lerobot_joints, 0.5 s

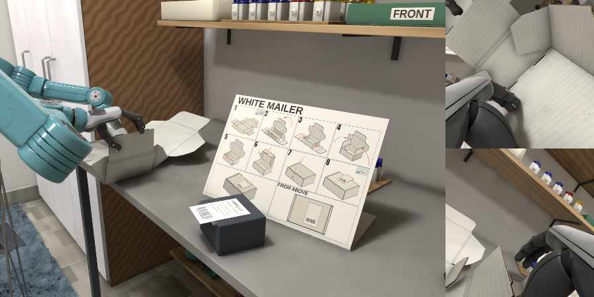R joints 40 47 -79 135 -32 -89 96, 448 -171 954, 61 2 -79, 78 -21 60, 61, tips 15 9 124, 21 84 126, 4 84 126. L joints 56 19 -69 72 75 -52 -44, 502 15 816, 6 -1 -100, -14 99 -2, 94, tips 15 8 124, 21 -102 125, 4 -102 125. Torso joints 335. Base. Camera 27 -1091 1269, 60 73 -33, 77 -63 2
{"right_j1.pos": 40.2, "right_j2.pos": 47.2, "right_j3.pos": -78.7, "right_j4.pos": 134.6, "right_j5.pos": -31.9, "right_j6.pos": -89.4, "right_j7.pos": 95.5, "right_grip.pos": 63, "right_thumb_x.pos": 14.7, "right_thumb_y.pos": 8.7, "right_thumb_z.pos": 124.3, "right_index_x.pos": 21.3, "right_index_y.pos": 84.2, "right_index_z.pos": 125.6, "right_middle_x.pos": 3.7, "right_middle_y.pos": 84.5, "right_middle_z.pos": 125.8, "left_j1.pos": 56.3, "left_j2.pos": 18.8, "left_j3.pos": -68.9, "left_j4.pos": 72.3, "left_j5.pos": 75.2, "left_j6.pos": -52.0, "left_j7.pos": -43.6, "left_grip.pos": 98, "left_thumb_x.pos": 15.2, "left_thumb_y.pos": 7.6, "left_thumb_z.pos": 123.7, "left_index_x.pos": 20.9, "left_index_y.pos": -101.8, "left_index_z.pos": 125.1, "left_middle_x.pos": 4.2, "left_middle_y.pos": -101.8, "left_middle_z.pos": 124.9, "t1.pos": 335.1, "forward.pos": 0.0, "left.pos": 0.0, "turn_left.pos": 0.0}

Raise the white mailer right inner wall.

{"right_j1.pos": 43.9, "right_j2.pos": 33.8, "right_j3.pos": -77.3, "right_j4.pos": 131.0, "right_j5.pos": -25.8, "right_j6.pos": -97.1, "right_j7.pos": 87.8, "right_grip.pos": 60, "right_thumb_x.pos": 15.5, "right_thumb_y.pos": 11.1, "right_thumb_z.pos": 125.0, "right_index_x.pos": 21.2, "right_index_y.pos": 84.4, "right_index_z.pos": 125.6, "right_middle_x.pos": 3.6, "right_middle_y.pos": 84.5, "right_middle_z.pos": 125.7, "left_j1.pos": 56.0, "left_j2.pos": 18.3, "left_j3.pos": -69.3, "left_j4.pos": 71.3, "left_j5.pos": 75.2, "left_j6.pos": -52.2, "left_j7.pos": -44.1, "left_grip.pos": 83, "left_thumb_x.pos": 16.9, "left_thumb_y.pos": 3.6, "left_thumb_z.pos": 124.4, "left_index_x.pos": 21.0, "left_index_y.pos": -100.8, "left_index_z.pos": 125.5, "left_middle_x.pos": 5.4, "left_middle_y.pos": -99.0, "left_middle_z.pos": 126.0, "t1.pos": 334.6, "forward.pos": 0.0, "left.pos": 0.1, "turn_left.pos": 0.0}
